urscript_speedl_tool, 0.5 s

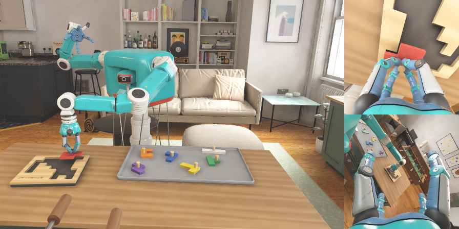R -518 18 1564, 40 30 -86, -89 -9 -45, 126, tips 0 -73 123, 72 0 123, 0 72 123, -72 0 123. L -423 472 1081, 2 100 -2, -42 -1 -91, 7, tips 0 10 123, 10 0 123, 0 -10 122, -10 0 123. Base. Camera 533, 0 27 96, 100 -2 0

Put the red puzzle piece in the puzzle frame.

speedl(in_tool([0.000, 0.000, 0.000, 0.00, 0.00, 0.00]), a=5) # right
rq_move(0) # right
set_thumb([0.000, 0.000, 0.000]) # right
set_index([0.000, 0.000, 0.000]) # right
set_middle([0.000, 0.000, 0.000]) # right
set_ring([0.000, 0.000, 0.000]) # right
speedl(in_tool([-0.002, -0.004, 0.011, -0.02, 0.00, 0.00]), a=5) # left
rq_move(255) # left
set_thumb([0.000, -0.001, -0.002]) # left
set_index([0.000, 0.000, 0.000]) # left
set_middle([0.000, 0.000, 0.000]) # left
set_ring([0.000, 0.000, 0.000]) # left
set_base([0.000, 0.000, 0.000])
